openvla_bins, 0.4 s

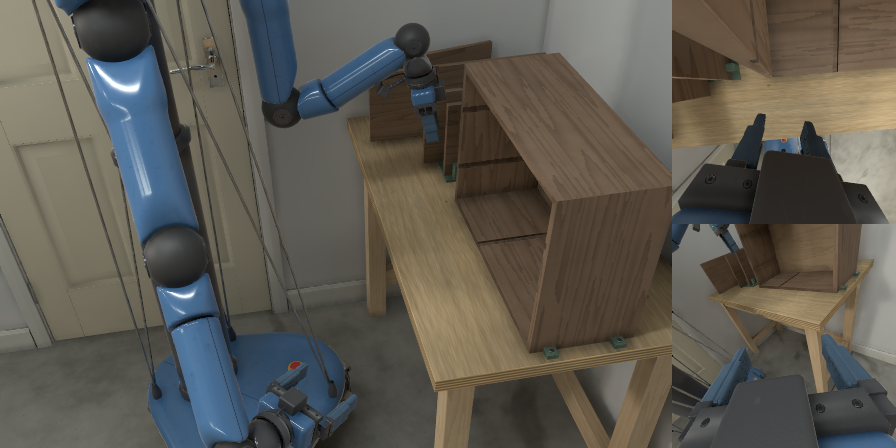R -18 277 1200, 58 -31 76, 80 41 -44, 94. L 222 -216 1637, 27 77 57, -10 62 -78, 48. Base. Camera 1104, -5 -78 -63

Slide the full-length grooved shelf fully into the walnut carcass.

128 128 128 128 128 128 255 139 73 174 121 119 104 129 128 128 128
